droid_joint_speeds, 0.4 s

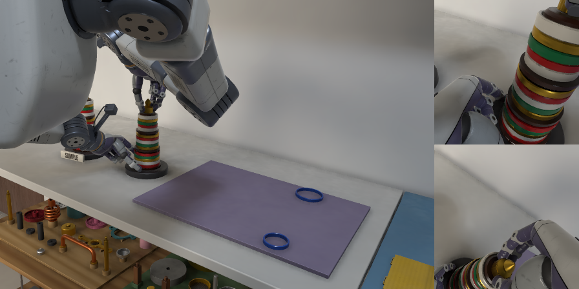R joints 56 8 -56 81 12 -102 77, 637 -47 193, 1 0 -100, 86 -51 1, 20, tips 16 29 124, 23 65 125, 6 64 125, -10 43 56, -22 42 51. L joints 36 19 -63 75 4 -30 102, 629 -20 27, 21 -68 -70, -96 -27 -2, 53, tips 22 -1 125, 19 -94 126, 6 -44 73, -10 -40 65, -21 -40 59. Torso joints 802. Base. Camera -427 -375 468, 94 11 -32, 14 -99 7

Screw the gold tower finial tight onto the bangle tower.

[-0.02, 0.13, 0.00, 0.13, 0.15, 0.24, -0.34, 0.74, -0.001, -0.041, 0.011, 0.002, 0.020, 0.004, 0.001, 0.030, 0.009, 0.000, 0.000, 0.000, 0.000, 0.000, 0.000, 0.00, 0.00, 0.00, 0.00, 0.00, 0.00, 0.00, 0.46, 0.000, 0.000, 0.000, 0.000, 0.000, 0.000, 0.000, 0.000, 0.000, 0.000, 0.000, 0.000, 0.000, 0.000, 0.000, 0.000, 0.000, 0.000, 0.000]
